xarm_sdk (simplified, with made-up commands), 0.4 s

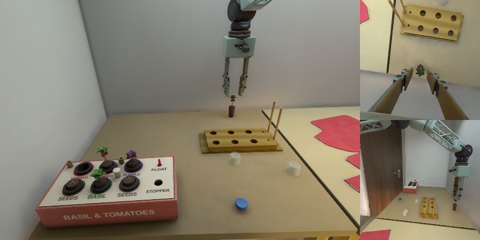R 352 -1005 141, 0 0 -100, 100 1 0, 52. Base. Camera 606 -108 487, 1 -88 -48, -100 1 -4
arm.set_servo_cartesian([351.6, -1005.0, 140.9, -179.8, -0.2, 90.6])
arm.set_gripper_position(250)
base.move(0.0, 0.0, 0.0)

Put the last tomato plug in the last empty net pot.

arm.set_servo_cartesian([352.0, -1004.8, 82.3, -180.1, -0.1, 92.2])
base.move(0.1, 0.0, 0.0)
